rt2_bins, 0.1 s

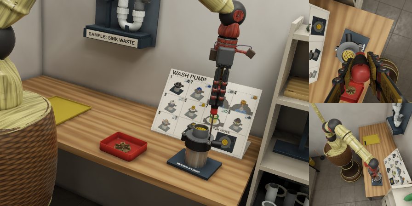R 449 -560 299, 0 0 -100, -97 -26 0, 30. Base. Camera -635 -738 666, 88 32 -36, 38 -92 11

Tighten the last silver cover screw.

0 128 128 128 128 128 92 214 128 128 128
